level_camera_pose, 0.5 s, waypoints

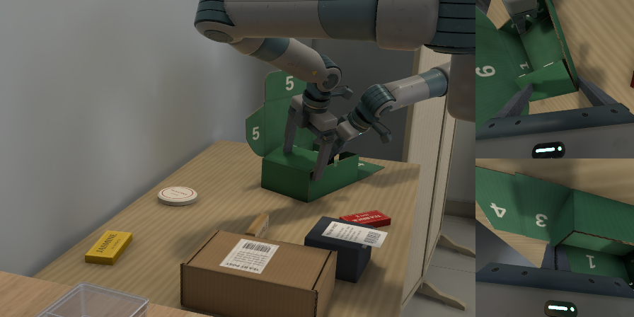R 266 543 1675, -46 80 38, -61 3 -79, 3. L 181 479 1478, -9 94 33, 54 32 -78, 117. Base. Camera 573, 1 31 95, 100 -3 0
R566636669454580538439503421003 L545620619491594533554532422117 B500500500

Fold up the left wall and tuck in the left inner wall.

R567637669457582538440505420000 L543631617491599513528516405120
